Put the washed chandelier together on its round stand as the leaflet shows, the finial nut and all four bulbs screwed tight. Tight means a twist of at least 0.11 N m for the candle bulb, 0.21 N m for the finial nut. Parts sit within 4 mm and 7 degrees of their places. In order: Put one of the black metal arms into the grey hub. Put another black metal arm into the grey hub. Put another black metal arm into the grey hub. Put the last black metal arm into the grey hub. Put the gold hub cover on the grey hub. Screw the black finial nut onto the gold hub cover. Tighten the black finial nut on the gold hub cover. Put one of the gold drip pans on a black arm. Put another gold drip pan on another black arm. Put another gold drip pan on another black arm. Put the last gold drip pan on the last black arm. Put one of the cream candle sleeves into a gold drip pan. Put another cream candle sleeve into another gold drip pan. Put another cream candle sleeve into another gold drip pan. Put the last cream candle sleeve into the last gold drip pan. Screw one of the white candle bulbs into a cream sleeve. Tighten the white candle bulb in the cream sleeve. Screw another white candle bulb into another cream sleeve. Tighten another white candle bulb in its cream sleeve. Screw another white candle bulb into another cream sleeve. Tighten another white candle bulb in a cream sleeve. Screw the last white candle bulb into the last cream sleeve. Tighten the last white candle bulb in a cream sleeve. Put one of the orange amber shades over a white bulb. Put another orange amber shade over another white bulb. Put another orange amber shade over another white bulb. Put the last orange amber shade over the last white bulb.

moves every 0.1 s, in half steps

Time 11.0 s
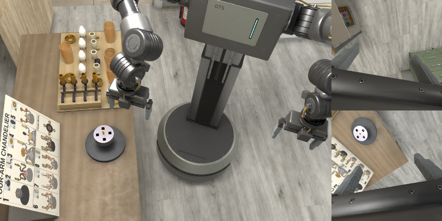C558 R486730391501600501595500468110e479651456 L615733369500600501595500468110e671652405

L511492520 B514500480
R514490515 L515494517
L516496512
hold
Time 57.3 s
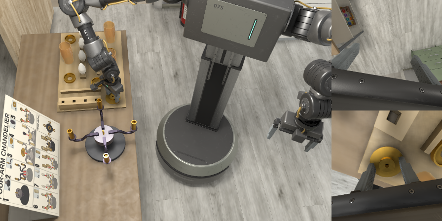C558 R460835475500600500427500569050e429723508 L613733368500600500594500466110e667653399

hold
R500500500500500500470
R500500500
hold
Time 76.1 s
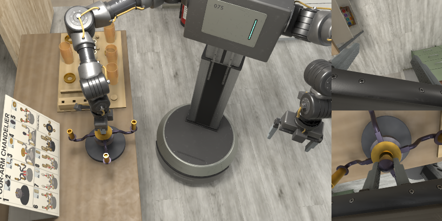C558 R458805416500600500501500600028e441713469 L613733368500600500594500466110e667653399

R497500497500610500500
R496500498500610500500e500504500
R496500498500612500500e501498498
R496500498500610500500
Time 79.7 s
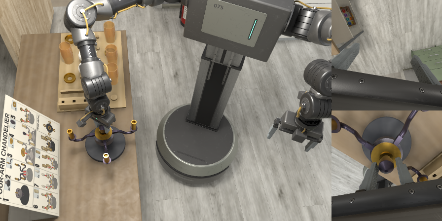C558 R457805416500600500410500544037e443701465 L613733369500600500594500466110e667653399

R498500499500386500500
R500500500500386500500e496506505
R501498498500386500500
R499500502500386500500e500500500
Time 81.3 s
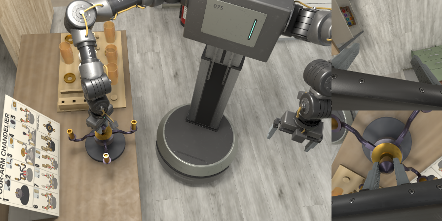C558 R457805416500600500440500420028e443704466 L613733369500600500594500466110e667653399

R500498500498618499500
R500498500500618500500
R500498500500616500500
R500498500500618500500
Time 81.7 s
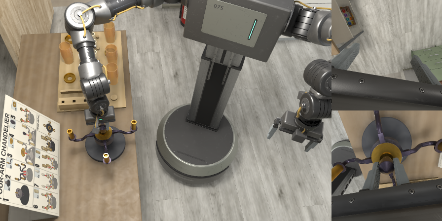C558 R457805416500600500400500490028e441708468 L613733368500600500594500466110e667653399

R500498500500616500500
R500498500500616500500e498514505
R500498500500616500500
R498498499500616500500
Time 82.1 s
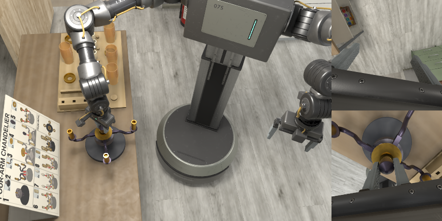C558 R457805416500600500426500567028e441712469 L613733368500600500594500466110e667653399

R497498501500618500500
R497498501500618500500e499496502
R497498501500616500500
R497500501499616502500e500496500
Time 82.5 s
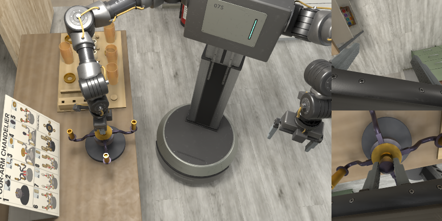C558 R457805416500600500500500600028e440713469 L614733368500600500594500466110e667652399

R497500501500618500500e500496496
R497500501500618500500
R499500502500616500500e499498502
R499500502502616501500
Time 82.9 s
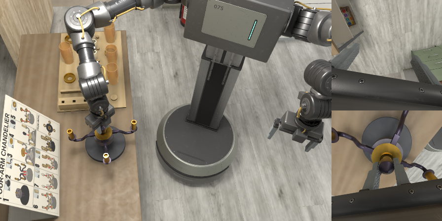C558 R457805416500600499574500567028e440714470 L613733368500600500594500466110e667653399

R499500502502616501500e502502501
R499500502500616500500e500494500
R499500502500616500500
R499500502500618500500
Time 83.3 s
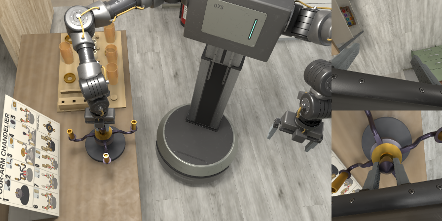C558 R457805416500600500600500491028e441713469 L613733368500600500594500466110e667653399

R499500502500618500500e499512502
R499500502500618500500
R499500502500610500500
R499500502500570500500
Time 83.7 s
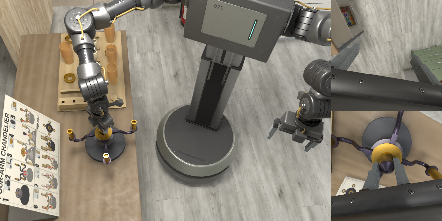C558 R457805416500600500561500421028e440717470 L613733368500600500594500466110e667653399

R499500502500526500500
hold
hold
R499498502500496500510
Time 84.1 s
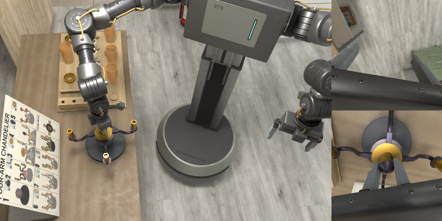C558 R457805416500600500551500414028e440717470 L613733368500600500594500466110e667653399

R499498502500486500509
R501498503500448500500
R501500503500408500500e501484494
R502500501500388500500
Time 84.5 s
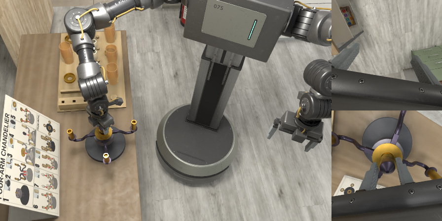C558 R457805416500600500577500436037e440716470 L613733369500600500594500466110e667653399

R501500498500384500500
R501500498500384500500
R500500500500382500500e502480490
R500498500500382500500
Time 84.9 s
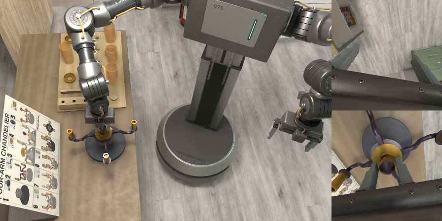C558 R457806416500600500599500515037e441712469 L613733368500600500594500466110e667653399

R500498500500384500500
R502500501500386500500
R502500501500384500500e503480493
R500498500500384500500
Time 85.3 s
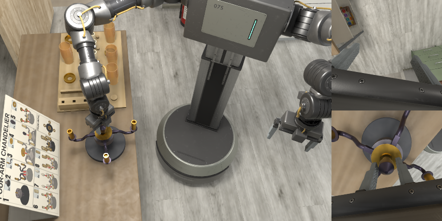C558 R457806416500600500556500583037e441709468 L613733369500600500594500466110e667653399

R500498500500384500500
R500500500500384500500
R500500500499382502500e503478493
R500498500499384502500
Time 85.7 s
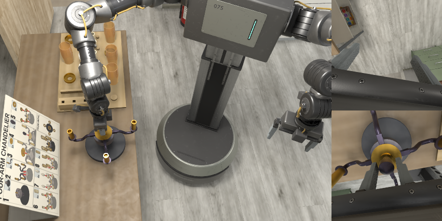C558 R457806416500600500477500597037e442705466 L613733369500600500594500466110e667653399

R500498500500382500500
R500500500500384500500
R499500502500386500500e504492495
R500500500500384500500e500502500
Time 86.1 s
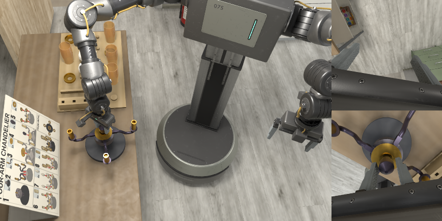C558 R457805416500600500412500548037e443702465 L613733368500600500594500466110e667653399

R500500500500382500500
R500500500500382500500e499506502
R500498500500384500500
R499500502500384500500
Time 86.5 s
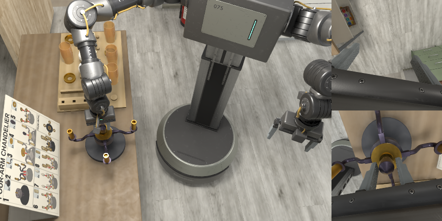C558 R457806416500600500405500468037e443702465 L613733369500600500594500466110e667653399

R500498500500382500500e500500500
R502500501500384500500
R500500500500384500500e500504500
R500500500500384500500
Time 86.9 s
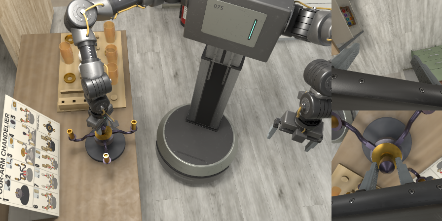C558 R457805416500600500461500408037e443701465 L613733369500600500594500466110e667653399

R499502502500392500480
R500500500500434500500
R500498500500486500500
R501498503500546500500
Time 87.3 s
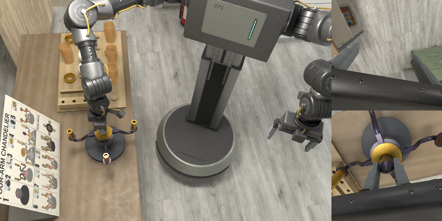C558 R457806416500600500508500400028e443700465 L613733368500600500594500466110e667653399

R501498503500592500500
R502498501500612500500
R502498501500614500500
R500498500500616500500
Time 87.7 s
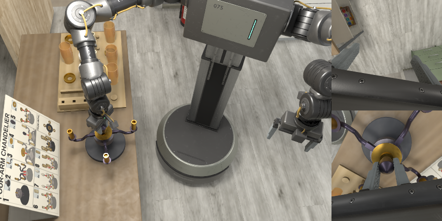C558 R457806416500600500440500420028e442704466 L613733368500600500594500466110e667653399

R500498500500616500500
R500498500500616500500
R500498500500616500500
R500498500500614500500e498512504
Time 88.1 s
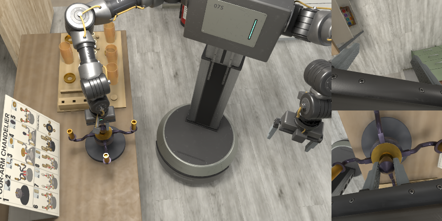C558 R457806416500600500401500490028e441709468 L613733368500600500594500466110e667653399

R500498500498614499500
R500498500498616499500
R498498499500618500500
R498498499500614500500
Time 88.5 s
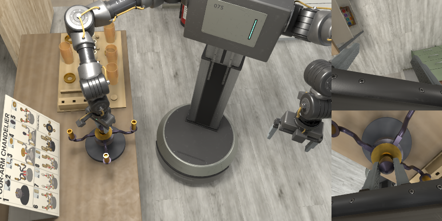C558 R457806416500600500425500566028e441712469 L613733368500600500594500466110e667653399

R498498499498614499500e497510507
R497498501500616500500e498498504
R497500501500616500500
R497500501499616502500e499500502
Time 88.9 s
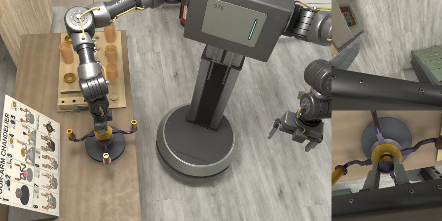C558 R457806416500600500497500600028e441714469 L614733368500600500594500466110e667653399

R497500501499616502500e500492500
R497500501500616500500
R497500501500616500500e499498502
R499500502500616500500e499496502
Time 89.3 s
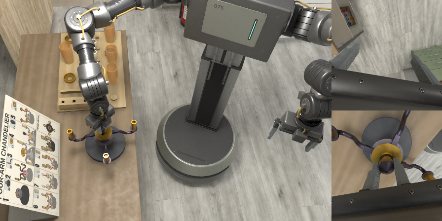C558 R457806416500600500572500570028e441714469 L614733368500600500594500466110e667653399

R499500502500614500500
R499500502500616500500e499500502
R498500504500616500500
R498500504500614500500e499504502
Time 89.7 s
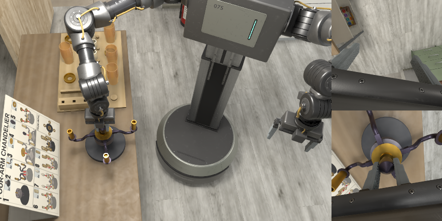C558 R457806416500600500600500495028e440714469 L613733368500600500594500466110e667653399

R499500502500616500500
R499500502500616500500
R499500502500608500500
R501500503500570500500
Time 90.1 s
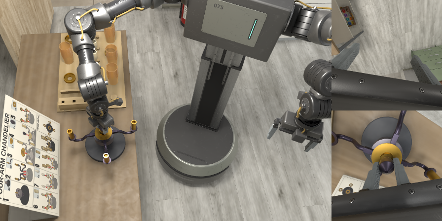C558 R457806416500600500565500424028e440717470 L613733368500600500594500466110e667652399

hold
hold
hold
R501500503500496500510
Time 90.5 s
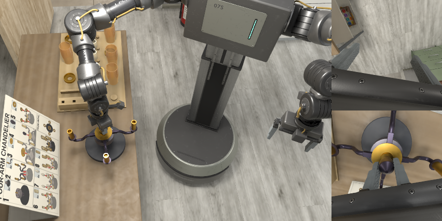C558 R457806416500600500556500417028e440718470 L613733368500600500594500466110e667652399

R501500503500484500509
R501500503500448500500e499486497
R500498500500408500500
R500498500500386500500
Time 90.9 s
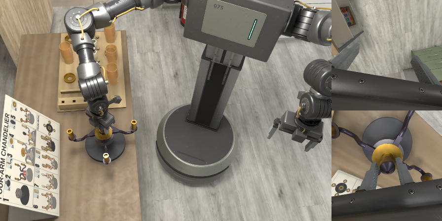C558 R457806416500600500586500449037e440716470 L613733369500600500594500466110e667653399

R500498500500382500500
R500500500500384500500e502480490
R500500500500384500500
R503500499500384500500
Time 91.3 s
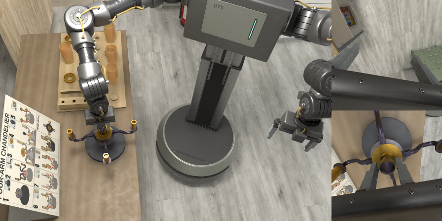C558 R457806416500600500596500530037e441712469 L613733368500600500594500466110e667653399

R502500501500382500500
R500498500500384500500
R499498502500384500500e502476490
R500500500499382502500
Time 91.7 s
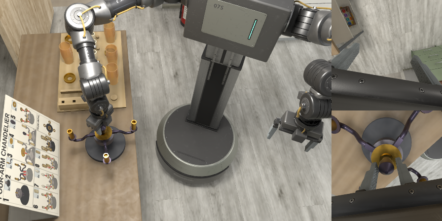C558 R457806416500600500543500590037e441709468 L613733369500600500594500466110e667653399

R500498500499382502500
R500500500500384500500
R500500500500384500500e506478492
R500500500500382500500
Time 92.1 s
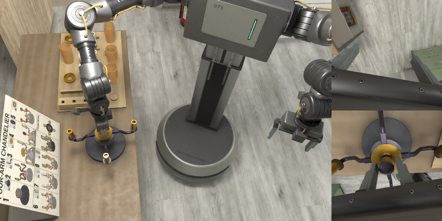C558 R457806416500600500462500592037e442705466 L613733369500600500594500466110e667653399

R500498500500384500500
R500498500500382500500e501492498
R500500500500382500500
R500500500500384500500e501496498
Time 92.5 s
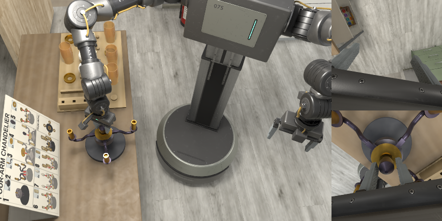C558 R457806416500600500406500533037e443702465 L613733369500600500594500466110e667653399

R500500500500386500500e501496498
R499500502500384500500e496504505
R500500500500384500500
R500500500500384500500e500502500
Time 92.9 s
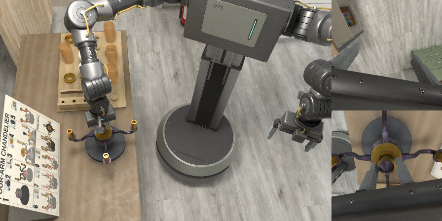C558 R457806416500600500412500453037e443702465 L613733369500600500594500466110e667653399

R501498498500384500500e497500503
R499500502500384500500
R500500500500382500500e497500503
R500498500500384500500
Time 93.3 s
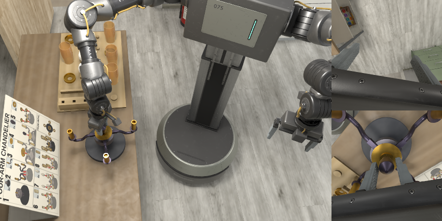C558 R457806416500600500476500403037e443702465 L613733368500600500594500466110e667653399

R499500502500392500480
R500500500500432500500
R502500501500486500500
R501500503500548500500
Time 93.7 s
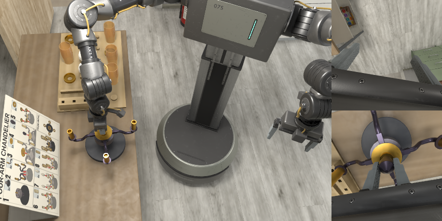C558 R457806416500600500510500400028e443700465 L613733368500600500594500466110e667653399

R501500503500592500500
R502500501500612500500
R502500501500616500500
R502500501500616500500
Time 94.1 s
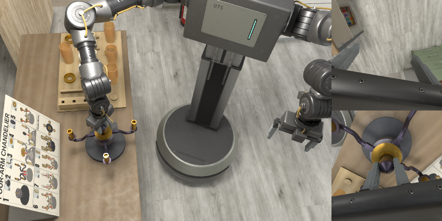C558 R457806416499600500437500422028e442705466 L613733369500600500594500466110e667653399

R500500500500616500500e496516505
R500500500500616500500
R500500500498616499500
R500500500498614499500
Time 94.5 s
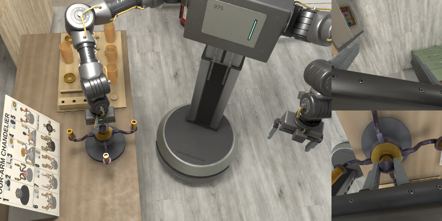C558 R457806416500600500400500494028e441708468 L613733368500600500594500466110e667653399

R500500500500614500500
R500500500500616500500
R498500499500616500500e498514504
R498500499500616500500
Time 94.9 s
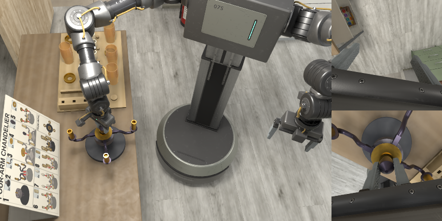C558 R457806416500600500428500569028e441712469 L613733369500600500594500466110e667653399

R498500499500616500500
R498500499500616500500e500504504
R497500501500614500500e500496500
R497500501500614500500
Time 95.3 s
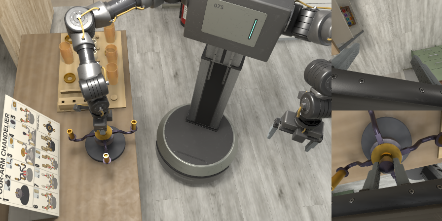C558 R457806416500600500502500600028e441714469 L613733369500600500594500466110e667652399

R497500501499616502500e498498504
R497500501499616502500
R497500501500616500500e500500500
R497500501500616500500e500496500
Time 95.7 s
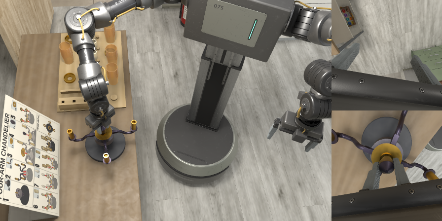C558 R457806416500600500575500566028e441715469 L613733368500600500594500466110e667653399

R498502504500614500500
R498502504500616500500e499498497
R498502504500616500500
R498502504500614500500e499504502
